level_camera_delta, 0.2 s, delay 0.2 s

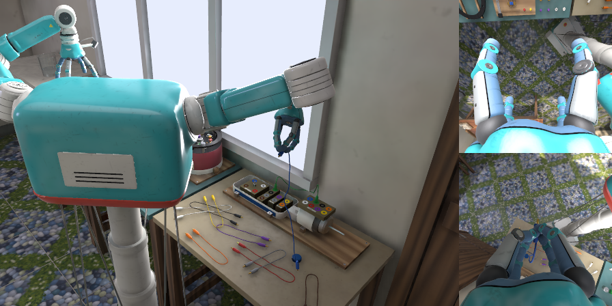R 158 522 934, -23 71 -67, -51 50 70, 0, tips 0 0 121, 6 0 124, 0 14 122, -12 0 122. L -557 476 1367, 0 100 1, 100 0 -5, 126, tips 0 73 123, 73 0 123, 0 -73 123, -73 0 123. Base. Camera 1046, 1 50 87, 100 -2 0

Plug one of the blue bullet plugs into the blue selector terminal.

R465472520499512501500t500526474i457500450m500460461r537500463 L500501500500500500500
